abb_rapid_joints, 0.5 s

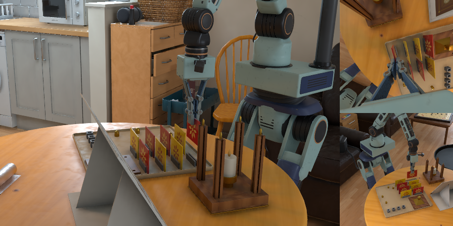R joints -12 29 -6 117 5 34 -65, 459 57 147, 1 0 -100, 93 -37 1, 2. Torso joints 382. Base. Camera 1332 952 535, -63 -72 -29, -76 65 2
MoveAbsJ [-12.4,29.0,-5.7,116.5,5.1,34.3,-65.0], vmax, fine, tool0;
g_MoveTo 1.8;
Set_torso [382.1];
Set_base [0.0,0.0,0.0];

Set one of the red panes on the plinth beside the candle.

MoveAbsJ [-11.4,22.9,-2.3,111.9,1.6,45.9,-74.2], vmax, fine, tool0;
g_MoveTo 0.4;
Set_base [-0.1,-0.1,0.0];
